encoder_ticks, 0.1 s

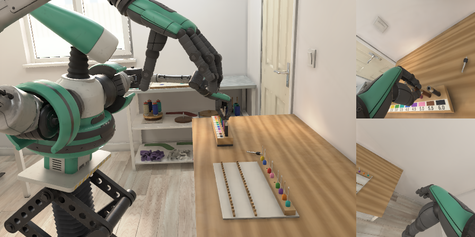R joints 8 121 31 90 114 -79 16, 480 -389 434, 0 0 -100, 100 0 0, 96, tips 15 -12 123, 21 106 124, 4 106 125, -13 107 122, -28 104 102. L joints 114 101 -105 120 50 -66 58, 466 492 122, 8 10 -99, -85 -52 -12, 1, tips 15 -39 124, 24 -53 125, 5 -57 125, -10 -43 56, -22 -42 51. Torso joints 201. Base. Camera 603 -880 522, -24 93 -28, 97 24 -5
2142,3424,2402,3071,3346,1150,2225,96,15,-12,123,21,106,124,4,106,125,-13,107,122,-28,104,102,3344,3196,857,3411,2614,1299,2711,1,15,-39,124,24,-53,125,5,-57,125,-10,-43,56,-22,-42,51,201,0,0,2048

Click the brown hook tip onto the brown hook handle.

2139,3430,2405,3069,3349,1151,2227,96,15,-12,123,21,106,124,4,106,125,-13,107,122,-28,104,102,3338,3183,851,3387,2639,1297,2703,0,16,-56,116,22,-44,122,5,-46,121,-10,-43,56,-22,-42,52,201,0,0,2048
